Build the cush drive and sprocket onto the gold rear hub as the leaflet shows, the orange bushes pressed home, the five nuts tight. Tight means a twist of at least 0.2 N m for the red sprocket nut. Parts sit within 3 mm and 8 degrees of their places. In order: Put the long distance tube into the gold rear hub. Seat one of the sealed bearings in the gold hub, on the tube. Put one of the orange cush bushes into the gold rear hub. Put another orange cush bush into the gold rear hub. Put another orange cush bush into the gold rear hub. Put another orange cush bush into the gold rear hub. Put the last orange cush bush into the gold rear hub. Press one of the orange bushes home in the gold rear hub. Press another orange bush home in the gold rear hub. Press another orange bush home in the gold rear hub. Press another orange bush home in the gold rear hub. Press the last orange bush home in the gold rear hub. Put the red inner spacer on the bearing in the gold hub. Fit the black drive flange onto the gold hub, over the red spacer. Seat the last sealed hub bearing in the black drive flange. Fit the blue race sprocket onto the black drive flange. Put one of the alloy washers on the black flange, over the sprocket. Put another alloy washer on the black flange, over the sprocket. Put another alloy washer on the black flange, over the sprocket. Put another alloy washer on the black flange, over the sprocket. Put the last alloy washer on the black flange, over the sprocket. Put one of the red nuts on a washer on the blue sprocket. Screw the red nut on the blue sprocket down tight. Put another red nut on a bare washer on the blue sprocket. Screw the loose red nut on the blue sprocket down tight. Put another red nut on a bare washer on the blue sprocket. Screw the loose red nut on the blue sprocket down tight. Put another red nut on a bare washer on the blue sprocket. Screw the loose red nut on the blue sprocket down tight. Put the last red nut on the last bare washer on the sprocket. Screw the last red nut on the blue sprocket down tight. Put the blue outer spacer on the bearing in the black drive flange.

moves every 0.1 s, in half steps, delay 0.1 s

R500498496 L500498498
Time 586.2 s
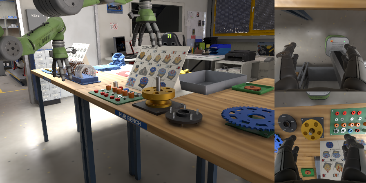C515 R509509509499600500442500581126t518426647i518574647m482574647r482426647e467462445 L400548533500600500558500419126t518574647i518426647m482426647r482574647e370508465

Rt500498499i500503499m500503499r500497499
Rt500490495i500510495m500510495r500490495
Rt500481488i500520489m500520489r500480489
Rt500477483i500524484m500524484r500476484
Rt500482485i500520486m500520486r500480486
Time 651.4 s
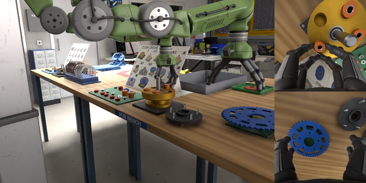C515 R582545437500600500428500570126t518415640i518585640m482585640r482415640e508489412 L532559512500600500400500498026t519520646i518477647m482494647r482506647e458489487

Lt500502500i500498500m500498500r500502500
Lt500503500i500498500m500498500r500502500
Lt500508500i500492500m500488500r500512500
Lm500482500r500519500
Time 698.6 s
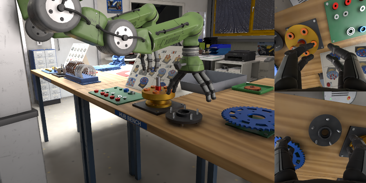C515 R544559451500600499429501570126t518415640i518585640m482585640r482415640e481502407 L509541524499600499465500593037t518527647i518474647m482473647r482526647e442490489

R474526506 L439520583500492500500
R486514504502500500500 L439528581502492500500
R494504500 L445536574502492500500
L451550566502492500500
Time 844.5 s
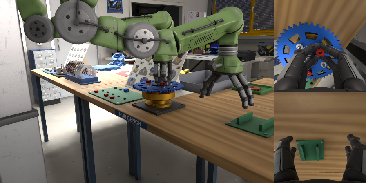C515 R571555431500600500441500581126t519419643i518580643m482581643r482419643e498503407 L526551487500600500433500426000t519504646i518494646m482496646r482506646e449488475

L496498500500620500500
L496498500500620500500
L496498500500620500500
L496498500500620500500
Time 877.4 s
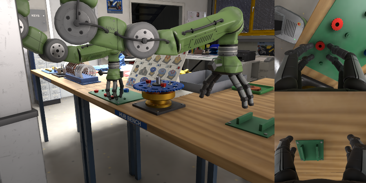C515 R571555431500600500441500580126t519419643i518580643m482581643r482419643e498503407 L468577531499600500533500595035t518526646i518474647m482475646r482525646e411512479

Lt500498500i500503500m500502500r500498500
Lt500495500i500505500m500504500r500496500
Li500505500r500496500
Lt500495500i500505500m500504500r500496500
Lt500495500i500505500m500504500r500496500
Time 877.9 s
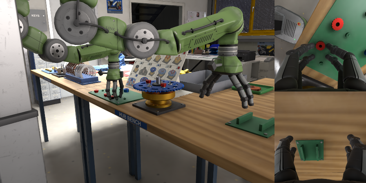C515 R571555431500600500441500580126t519419643i518580643m482581643r482419643e498503407 L468577531499600500533500595027t518521646i518479647m482478646r482522646e411512479

Lt500495500i500505500m500504500r500496500
Lt500501500i500501500m500504500r500496500
Lm500504500r500496500
Lm500504500r500496500
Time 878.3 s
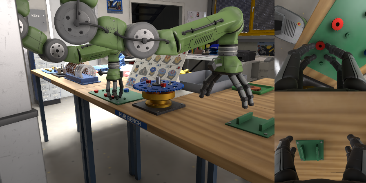C515 R571555431500600500441500580126t519419643i518580643m482581643r482419643e498503407 L467577531499600500533500595023t518520647i518480647m482483646r482518646e411512479

Lm500504500r500496500
Lm500504500r500496500
Lm500504500r500496500
Lm500504500r500495500
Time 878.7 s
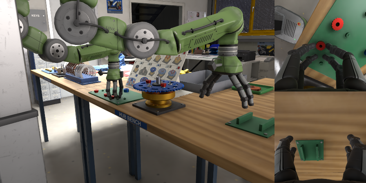C515 R571555431500600500441500580126t519419643i518580643m482581643r482419643e498503407 L467577531499600500533500595024t518521647i518481647m482487646r482513646e411512479

Lm500504500
Lm500504500r500495500
Lm500504500r500495500
Lm500504500r500495500
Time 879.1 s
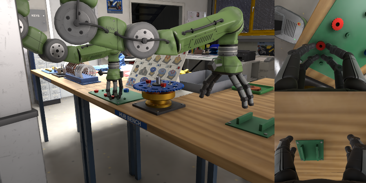C515 R571555431500600500441500580126t519419643i518580643m482581643r482419643e498503407 L467577531499600500533500595024t518521647i518481647m482492646r482508647e411512479

Lt500497499i500506498m500503498r500497498
Lt500492497i500512496m500509495r500491495
Lt500487496i500518493m500515492r500485492
Lt500487496m500515493
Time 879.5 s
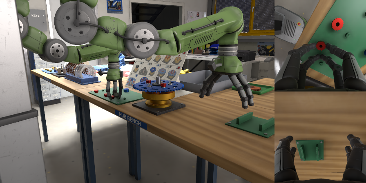C515 R571555431500600500441500580126t519419643i518580643m482581643r482419643e498503407 L467577531499600500533500595021t518520646i518483646m482494645r482506646e411512479

hold
Lt500489496i500517494
hold
hold
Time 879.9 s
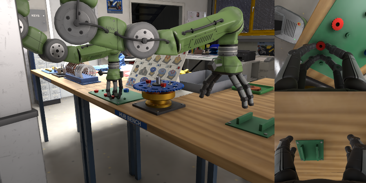C515 R571555431500600500441500580126t519419643i518580643m482581643r482419643e498503407 L467577531499600500533500595020t518519646i518483646m482494645r482505645e411512479

L506478498500492500500
L520454494500476500500
L546438488500448500500
L570434483500422500500
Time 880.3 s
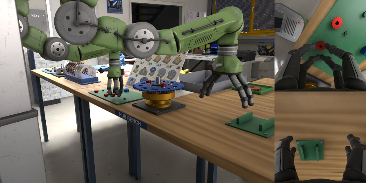C515 R571555431500600500441500580126t519419643i518580643m482581643r482419643e498503407 L471571530499600500520500598020t518519646i518483646m482494645r482505645e414508480

L584432479500406500500
L588434479500400500500
L590434479500398498500
L588434477500398498500
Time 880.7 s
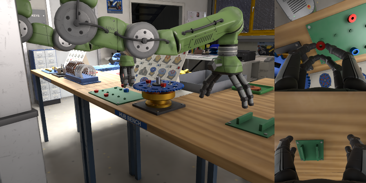C515 R571555431500600500441500580126t519419643i518580643m482581643r482419643e498503407 L489557526499600500453499588020t518519646i518483646m482494645r482505645e427497484

L586436477498398498500
L586442477498398498500
L582462479500402498500
L576484481500410500500
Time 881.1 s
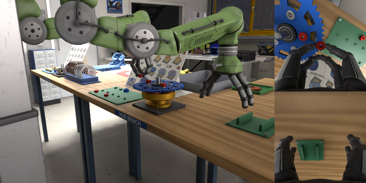C515 R571555431500600500441500580126t519419643i518580643m482581643r482419643e498503407 L509544521500600500405500532020t518519646i518483646m482494645r482505645e441484487

L564504483500424498500
L550516488500440498500
L532520492500458498500
L520514494500472498500
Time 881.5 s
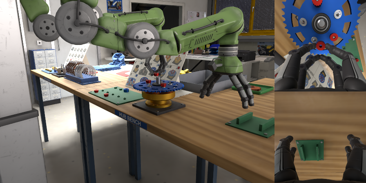C515 R572555431500600500441500580126t519419643i518580643m482581643r482419643e498503407 L522545518499600499402499480020t518519646i518483646m482494645r482505645e451479489

L508508498502484498500
hold
L496500500500500498500
hold
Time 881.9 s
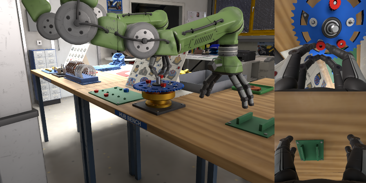C515 R571555431500600500441500580126t519419643i518580643m482581643r482419643e498503407 L524547517500600500404500471020t518519646i518483646m482494645r482505645e452479488

hold
hold
hold
L494498500
hold
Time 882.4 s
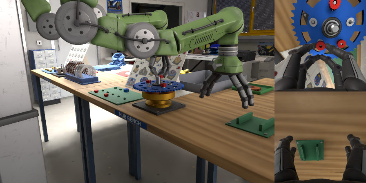C515 R571555431500600500441500580126t519419643i518580643m482581643r482419643e498503407 L524547517500600500404500471020t518519646i518483646m482494645r482505645e452479488

L496498500
hold
hold
L496506500
L496512500
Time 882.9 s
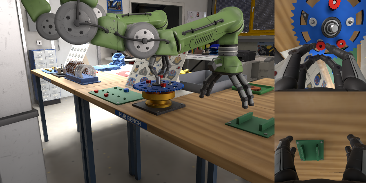C515 R571555431500600500441500580126t519419643i518580643m482581643r482419643e498503407 L524548517500600500404500471020t518519646i518483646m482494645r482505645e452480488

L496514500
L498512500
L496508500
L496502500
